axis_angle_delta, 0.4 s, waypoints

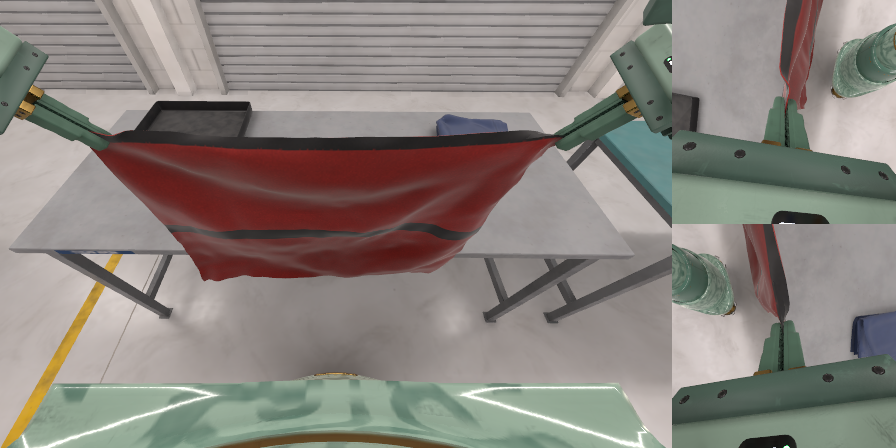R 407 -318 1270, 23 34 -91, 97 1 25, 3. L 408 326 1270, 22 -42 -88, -96 4 -26, 2. Base. Head 0 54. Camera 103 0 1493, 58 0 -81, 0 -100 0

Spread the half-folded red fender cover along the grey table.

right position: -0.1 -0.2 -5.0; rotation: 0.03 0.99 -0.16 3.0; gripper: 0.0
left position: 0.1 -0.2 -4.9; rotation: -0.02 1.00 -0.03 2.8; gripper: 0.0
head: 0.1 0.0
